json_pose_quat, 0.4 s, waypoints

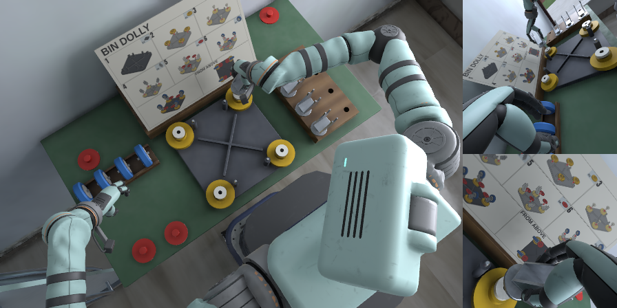R 508 -109 137, 0 -1 -100, 100 0 0, 31, tips 13 17 104, 20 60 105, 6 60 105. L 383 363 190, 0 -1 -100, -57 82 0, 36, tips 13 -15 104, 20 -64 105, 6 -64 105. Base. Camera 125 196 1089, 22 -15 -96, -57 -82 0
{"right": {"position": [0.508, -0.109, 0.137], "rotation": [0.004, 0.708, 0.706, -0.001], "gripper": 0.031, "thumb": [0.013, 0.017, 0.104], "index": [0.020, 0.060, 0.105], "middle": [0.006, 0.060, 0.105]}, "left": {"position": [0.383, 0.363, 0.190], "rotation": [0.001, 0.300, -0.954, 0.003], "gripper": 0.036, "thumb": [0.013, -0.015, 0.104], "index": [0.020, -0.064, 0.105], "middle": [0.006, -0.064, 0.105]}, "base": [0.000, 0.000, 0.000]}

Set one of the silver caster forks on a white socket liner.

{"right": {"position": [0.506, -0.109, 0.132], "rotation": [0.007, 0.708, 0.706, 0.003], "gripper": 0.017, "thumb": [0.015, 0.044, 0.096], "index": [0.018, 0.045, 0.101], "middle": [0.005, 0.046, 0.100]}, "left": {"index": [0.020, -0.063, 0.105]}, "base": [0.000, 0.000, 0.001]}
